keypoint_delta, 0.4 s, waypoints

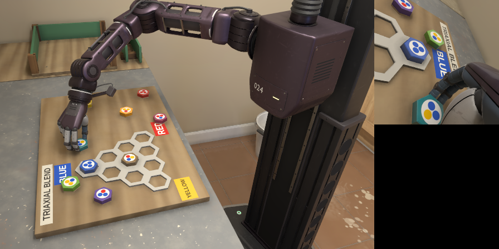R -274 596 743, -1 100 0, -27 0 -96, 35, tips 13 15 104, 20 63 105, 5 63 105, -9 34 53, -18 33 48. Base. Camera 632, 3 57 82, 100 -5 0

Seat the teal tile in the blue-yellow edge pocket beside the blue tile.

R502485497498500487503501516t501515497i499491499m501492498r500500498l500500497 B500500500
